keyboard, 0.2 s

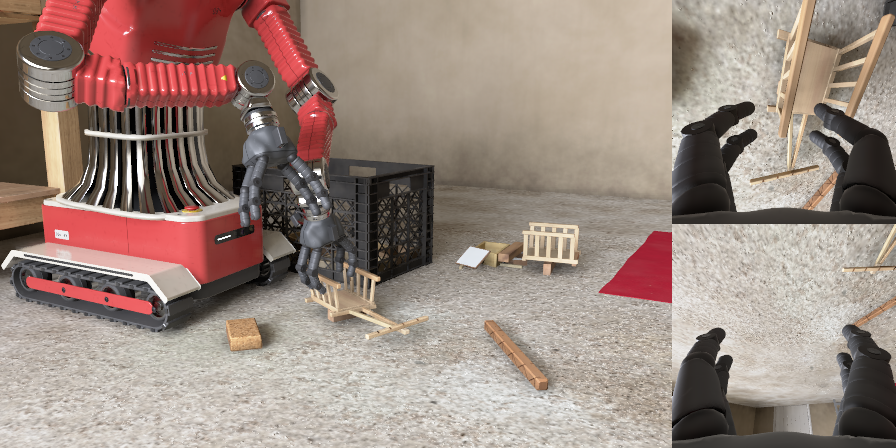R -87 207 1123, 27 90 -35, 78 0 62, 126, tips 18 -74 147, 18 74 147, -18 74 147, -18 -74 147. L -15 401 1372, 17 96 22, 74 -27 61, 65, tips 18 41 146, 18 -41 146, -18 -41 147, -18 40 146. Camera 511, 0 20 98, 100 1 0

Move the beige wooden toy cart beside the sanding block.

L> d1 r33 w2 k1 e5 j2
